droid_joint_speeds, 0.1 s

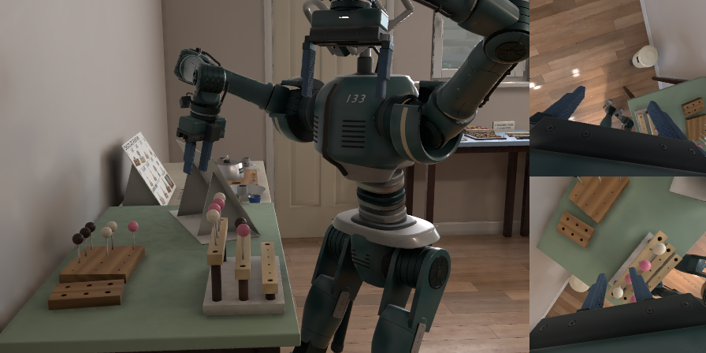R joints 117 33 -104 108 -77 95 -34, 427 -153 309, 9 -22 -97, -97 -26 -3, 40. L joints 152 50 -124 84 -65 103 -129, 451 352 508, 20 8 -98, 42 -91 1, 110. Torso joints 437. Base. Camera 1102 1010 567, -59 -78 -21, -80 60 -2

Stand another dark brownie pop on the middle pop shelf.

[-0.07, 0.16, -0.38, -0.42, -0.26, -0.27, -0.79, 0.64, 0.01, -0.01, 0.01, -0.03, 0.01, 0.02, -0.02, 0.00, -0.011, 0.000, 0.000, 0.00]
